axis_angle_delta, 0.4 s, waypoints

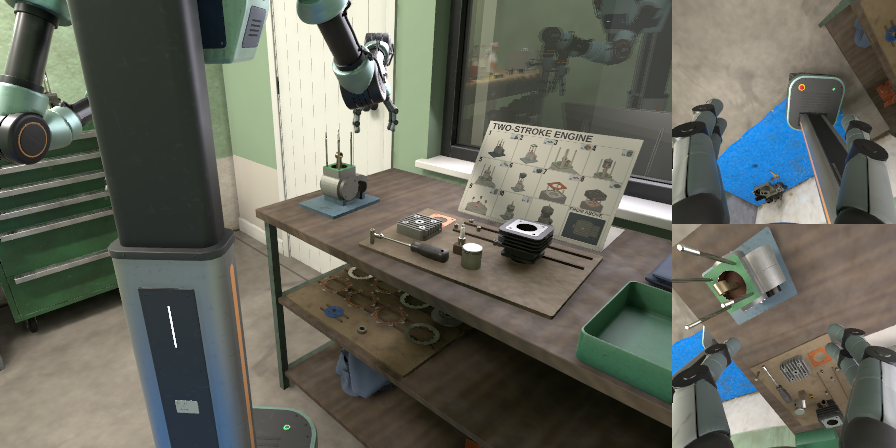R 598 -365 261, -3 2 -100, 41 -91 -3, 97, tips 0 -59 146, 12 55 147, -12 55 147. L 275 258 175, 0 -1 -100, 0 -100 1, 126, tips 0 75 145, 12 -74 147, -12 -74 147. Base. Camera -808 -372 540, 91 9 -40, 9 -100 -2

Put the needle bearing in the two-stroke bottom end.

right position: -6.4 -9.7 -3.6; rotation: -0.04 0.04 -1.00 29.6; gripper: 7.1; thumb: 0.0 1.0 0.0; index: 0.0 -1.9 0.0; middle: 0.0 -1.8 0.0
left position: 0.0 0.0 0.0; rotation: 0.81 -0.47 0.36 0.1
base: 0.0 0.0 0.0
